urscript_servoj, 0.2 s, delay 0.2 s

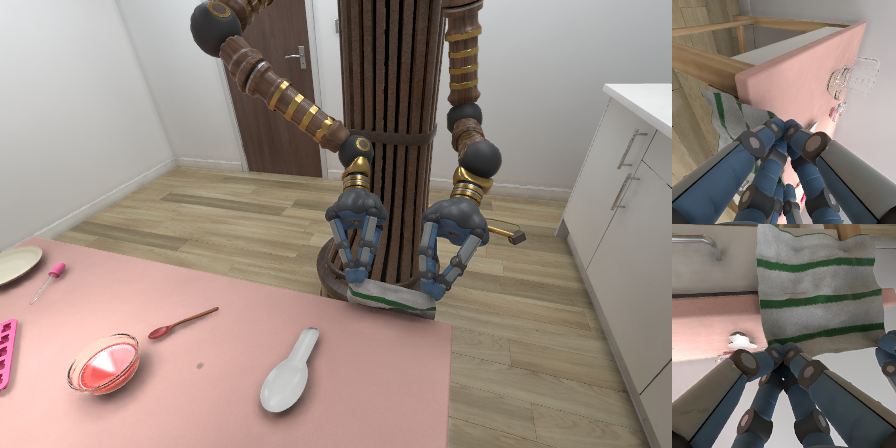R joints -2 74 -128 87 5 -61 81, 700 228 865, 76 33 -56, 18 72 67, 0, tips 0 -10 182, 10 -1 184, -2 10 183, -11 0 184. L joints -33 -13 48 110 29 -48 -150, 677 374 866, 83 -8 -56, 41 77 49, 0, tips 0 10 183, 11 1 184, 0 -7 182, -11 1 181. Torso joints 451. Camera 1124 435 1309, -72 -41 -56, -46 89 -7
servoj([-0.0397, 1.2968, -2.2289, 1.5178, 0.0819, -1.0633, 1.4208]) # right
rq_move(255) # right
set_thumb([0.000, -0.010, 0.182]) # right
set_index([0.010, -0.001, 0.184]) # right
set_middle([-0.002, 0.010, 0.183]) # right
set_ring([-0.011, 0.000, 0.184]) # right
servoj([-0.5805, -0.2217, 0.8293, 1.9178, 0.5101, -0.8319, -2.6184]) # left
rq_move(255) # left
set_thumb([0.000, 0.010, 0.183]) # left
set_index([0.011, 0.001, 0.184]) # left
set_middle([0.000, -0.007, 0.182]) # left
set_ring([-0.011, 0.001, 0.181]) # left
set_torso([0.451])

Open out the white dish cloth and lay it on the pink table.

servoj([-0.0667, 1.2447, -2.1840, 1.3045, 0.0805, -0.9021, 1.3650]) # right
set_thumb([0.000, 0.009, 0.171]) # right
set_index([-0.019, 0.000, 0.169]) # right
set_middle([0.000, -0.018, 0.168]) # right
set_ring([0.019, 0.000, 0.168]) # right
servoj([-0.5808, -0.0195, 0.9395, 1.7435, 0.5138, -0.8649, -2.8190]) # left
set_thumb([0.000, -0.012, 0.172]) # left
set_index([-0.016, 0.000, 0.168]) # left
set_middle([0.000, 0.018, 0.168]) # left
set_ring([0.013, 0.000, 0.166]) # left
